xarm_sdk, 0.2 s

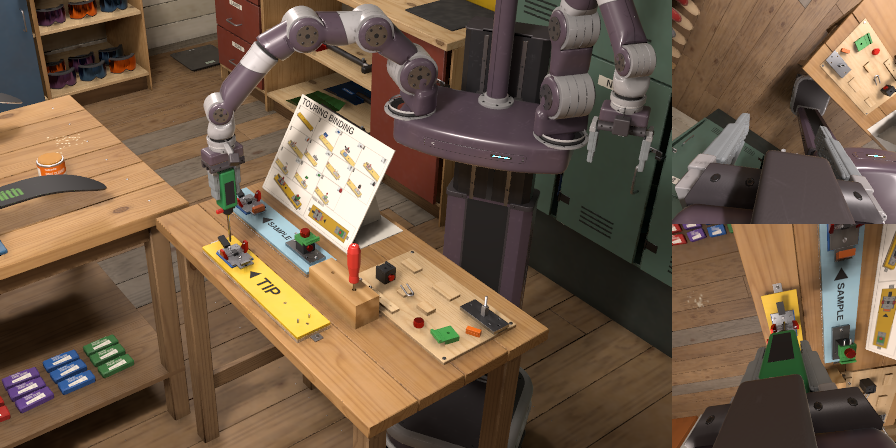R 357 -567 198, 0 1 -100, -86 51 1, 46. L 249 331 429, 0 0 -100, 0 -100 0, 94. Base. Camera 2002 431 1346, -77 -33 -55, -39 92 0
right.set_servo_cartesian([356.8, -567.1, 198.1, 179.7, 0.2, -120.9])
right.set_gripper_position(417)
left.set_servo_cartesian([248.6, 331.1, 429.3, -179.7, 0.2, 0.0])
left.set_gripper_position(850)
base.move(0.0, 0.0, 0.0)

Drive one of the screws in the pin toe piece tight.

right.set_servo_cartesian([356.5, -569.9, 197.1, 179.9, -0.2, -120.9])
right.set_gripper_position(327)
left.set_servo_cartesian([248.5, 332.5, 428.9, -179.8, 0.2, 0.0])
base.move(0.1, 0.0, 0.0)
